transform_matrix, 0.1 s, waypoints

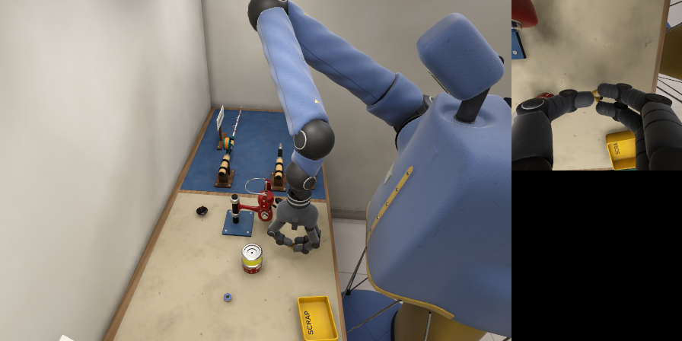R 382 131 56, -1 -1 -100, -100 -5 1, 3, tips 0 -15 159, 15 10 161, -15 10 160. Camera 327 718 781, 22 -76 -61, -96 -28 0
matrix: 0.050 -0.999 -0.009 0.382 -0.999 -0.050 -0.006 0.131 0.006 0.009 -1.000 0.056; gripper: 0.003; thumb: 0.000 -0.015 0.159; index: 0.015 0.010 0.161; middle: -0.015 0.010 0.160

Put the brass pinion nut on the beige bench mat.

matrix: 0.049 -0.999 -0.006 0.381 -0.999 -0.049 -0.005 0.130 0.005 0.006 -1.000 0.008; gripper: 0.000; thumb: 0.000 -0.010 0.156; index: 0.015 0.007 0.159; middle: -0.015 0.007 0.159
